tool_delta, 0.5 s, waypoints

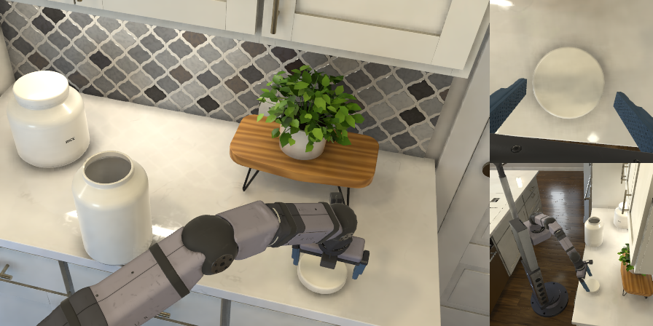R 249 1038 793, 10 94 33, 97 -1 -26, 128. Camera 1104, 4 67 74, 100 -6 0

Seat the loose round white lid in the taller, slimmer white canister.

R505494553
